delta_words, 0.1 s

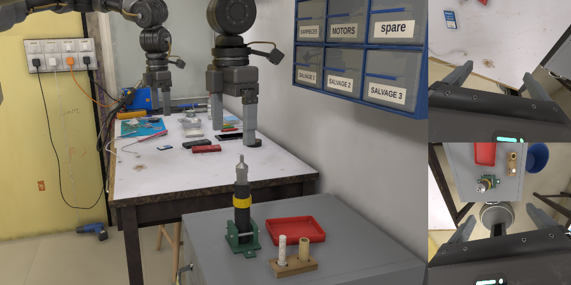R 29 176 650, 0 100 0, 44 0 -90, 110. L -175 222 1113, 0 100 0, 44 0 -90, 110. Base. Camera 460, -1 29 96, 100 3 0

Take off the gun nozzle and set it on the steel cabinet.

R left 1 tipaway 0 L left 1 B525501547
